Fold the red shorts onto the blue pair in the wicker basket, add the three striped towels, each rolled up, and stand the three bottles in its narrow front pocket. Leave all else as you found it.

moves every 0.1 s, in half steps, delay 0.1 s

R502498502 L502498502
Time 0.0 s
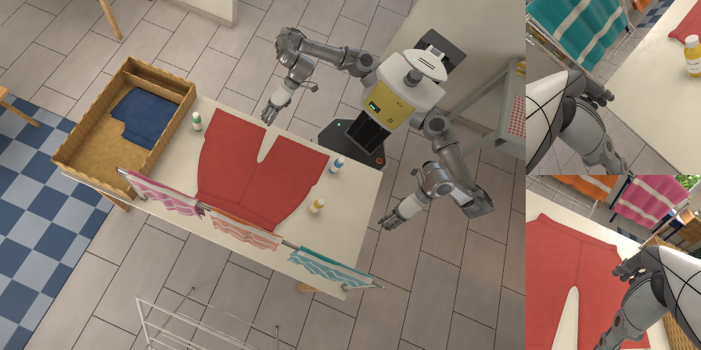C569 R547791426500600500429500429104t509490633i525612635m507613635r489613631e560782520 L665800323500600500571500571104t509510633i525388635m506387635r489387631e760796336

R502496502 L502496502
R502488502e499490496 L502488502e496492499
R502476502e499478496 L502476502e496480499
R502466502e499468496 L502466502e496468499
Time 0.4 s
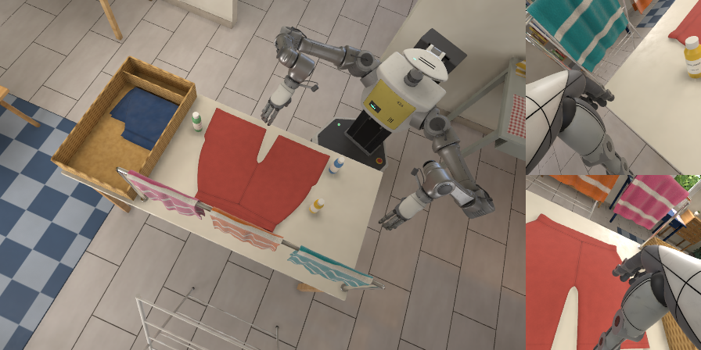C569 R547788426500600500429500429104t509490633i525612635m507613635r489613631e560779520 L665797323500600500571500571104t509510633i525388635m506387635r489387631e759794336

R502458502e499460496 L502458502e496460499
R502450500e501454494 L502448502e494454499
R502448502e501458492 L502448502e492458499
R502456502e499466494 L502456500e492466499
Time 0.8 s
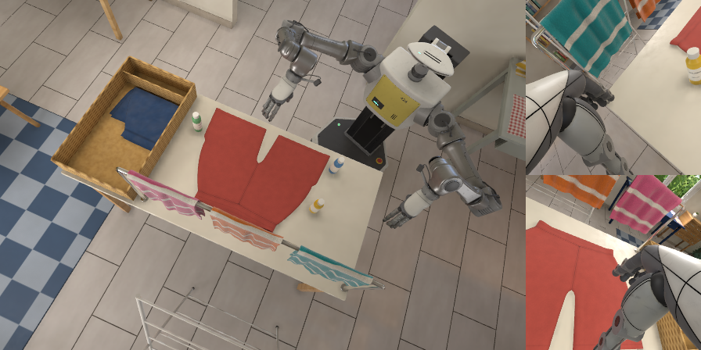C569 R547778426500600500429500429104t509490633i525612635m507613635r489613631e560770519 L666787323500600500571500571104t509510633i525388635m506387635r489387631e759784336

R502460500e499464496 L500460500e494466499
R502460502e499462496 L500460502e496464499
R502456502e499462496 L502456502e496462499
R502460502e499462496 L502458502e498462500
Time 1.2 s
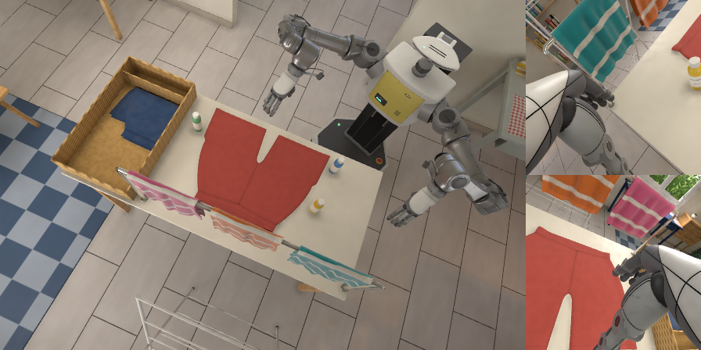C569 R547769426500600500429500429104t509490633i525612635m507613635r489613631e560761519 L665778323500600500571500571104t509510633i525388635m506387635r489387631e759775336

R502460502e498462498 L502460502e496462499
R502456502e498460498 L502458502e496462499
R502452502e501456496 L502454502e496458499
R502458502e501462496 L502458502e496462499
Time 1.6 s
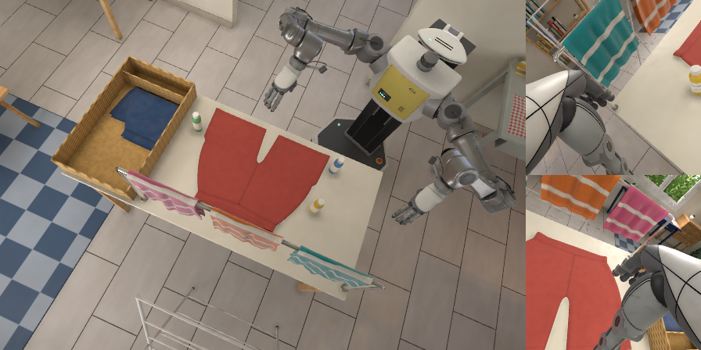C569 R547760426500600500429500429104t509490633i525612635m507613635r489613631e560752519 L665769323500600500571500571104t509510633i525388635m506387635r489387631e759766336

R502466502e499470496 L502466502e496470499
R500466500e499468496 L502464500e496470499
R502464500e499466496 L502462500e496468499
R502460502e499466496 L502460502e496466499
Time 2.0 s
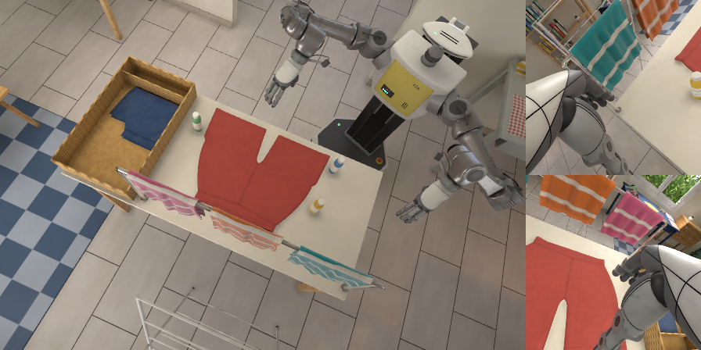C569 R547752426500600500429500429104t509490633i525612635m507613635r489613631e560744519 L665761323500600500571500571104t509510633i525388635m506387635r489387631e759758336

R502460502e499466496 L502462502e496466499
R502462502e499466496 L502462502e496466499
R502464502e498466498 L502462502e496466499
R502468502e498466500 L502468502e498468500
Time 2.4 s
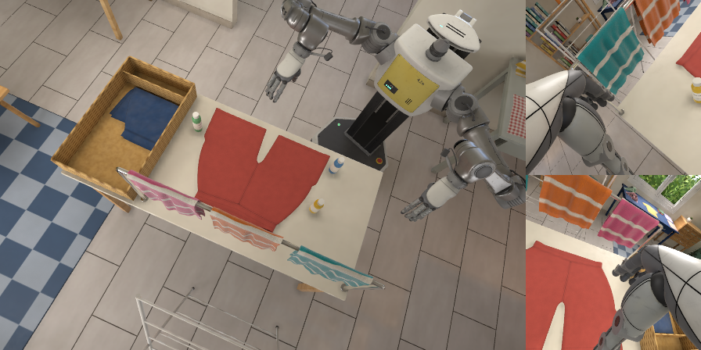C569 R547744426500600500429500429104t509490633i525612635m507613635r489613631e560736519 L665753323500600500571500571104t509510633i525388635m506387635r489387631e759750336

R502476502e498474500 L502478502e500474500
R502488502e499488496 L502488502
hold
hold
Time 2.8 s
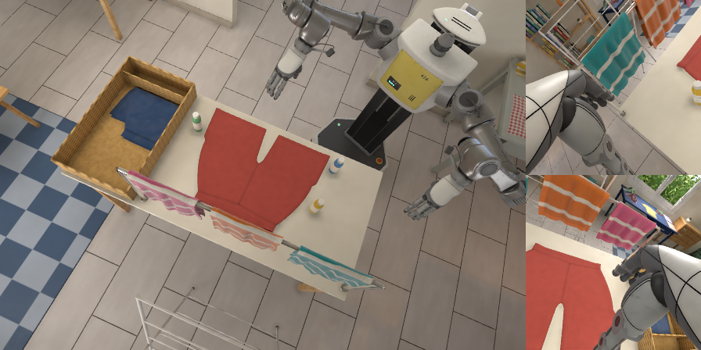C569 R547741426500600500429500429104t509490633i525612635m507613635r489613631e560732520 L665750323500600500571500571104t509510633i525388635m506387635r489387631e760746336

hold
hold
R501494504500506502500 L503494505497502504500
R497490506497514504500 L503490505495504505500
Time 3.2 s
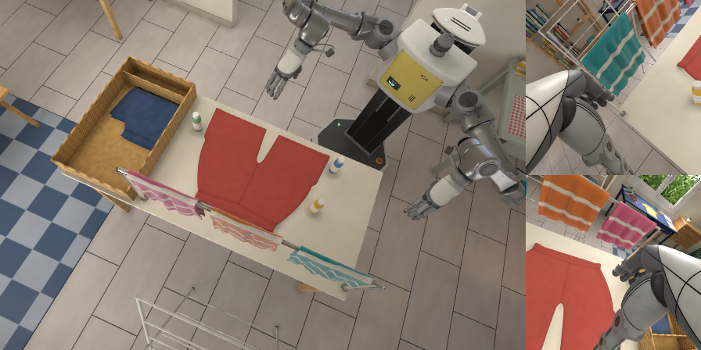C569 R547741426500600500428500430104t509490633i525612635m507613635r489613631e560732520 L665750323499600499571501570104t509510633i525388635m506387635r489387631e760746336

R493486507497522506500 L504488503493504509500
R491484507497526506500 L504484503490506513500
R491484507499528508500 L506484503490508513500
R491484507499530508500 L506484503490506513500
